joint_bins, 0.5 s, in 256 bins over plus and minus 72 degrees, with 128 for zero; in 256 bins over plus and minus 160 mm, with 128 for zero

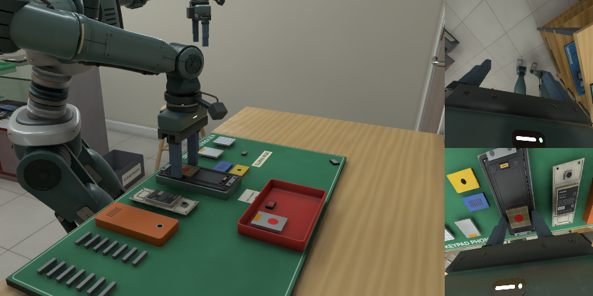R joints 77 112 -97 134 -100 74 -113, 223 -430 47, -1 0 -100, -70 -71 0, 52. L joints 93 52 -79 103 -85 102 -128, 453 242 196, 0 0 -100, 0 -100 0, 110. Torso joints 401. Base. Camera 65 -1098 383, 31 86 -40, 94 -33 1

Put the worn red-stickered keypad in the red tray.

128 128 128 128 128 128 128 86 128 128 128 128 128 128 128 255 128 128 128 128
